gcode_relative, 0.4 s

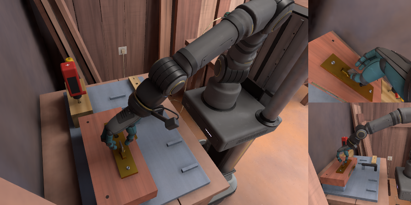R 529 150 996, 3 -1 -100, 100 -7 3, 20, tips 13 23 104, 18 56 105, 3 56 105. Base. Camera 590 432 1420, -33 -64 -69, -92 40 7

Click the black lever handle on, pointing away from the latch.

G91 G1 X-47.4 Y-31.3 Z8.2 A-2.4 B-2.4 C19.7 S37.4
M100 (thumb) 0.0 -2.5 0.0
M100 (index) 0.0 2.5 0.0
M100 (middle) 0.0 2.5 0.0
